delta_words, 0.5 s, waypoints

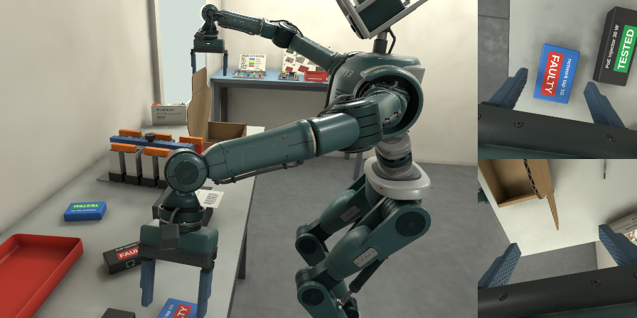R -109 198 1357, 0 100 0, -99 0 14, 110. L -91 411 407, -7 95 -30, -97 1 25, 80. Base. Camera 460, 1 38 92, 100 -2 0

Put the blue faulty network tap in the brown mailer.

R right 0 L left 3 down 30 near 10 tipaway 0 B500500500
